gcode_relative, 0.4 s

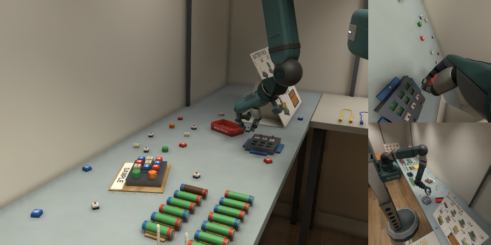R 402 -202 68, 0 -41 -91, 100 -2 1, 2, tips 15 34 124, 16 60 125, 6 44 71. Base. Camera 163 833 426, 39 -87 -31, -91 -41 1

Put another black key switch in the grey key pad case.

G91 G1 X-16.9 Y-7.1 Z-25.3 A0.0 B0.2 C-2.2 S0.0
